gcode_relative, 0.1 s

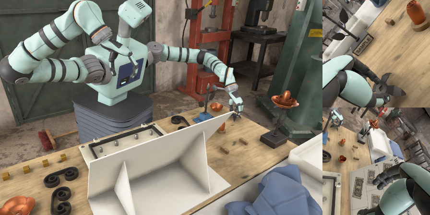R 400 -321 333, 0 0 -100, 91 41 0, 50, tips 13 8 104, 18 70 105, 4 70 105. L 649 191 24, 4 -1 -100, -90 43 -4, 10, tips 13 -24 104, 13 -56 105, 6 -36 60. Base. Camera 891 -830 576, -49 73 -47, 83 56 1

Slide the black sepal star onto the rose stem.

T1 G91 G1 X0.0 Y0.0 Z0.0 A0.0 B0.0 C0.0 S49.5
T2 G91 G1 X0.0 Y0.0 Z0.0 A0.0 B0.0 C0.0 S0.0
T2 M100 (middle) 0.1 -0.1 -1.5
